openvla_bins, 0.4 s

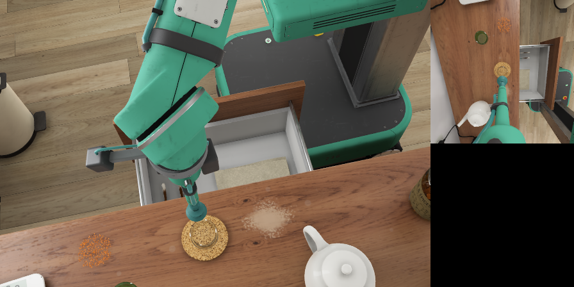R -29 106 768, 6 44 89, -30 -84 44, 40. Camera 1074, -7 -45 -89

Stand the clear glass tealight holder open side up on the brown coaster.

done
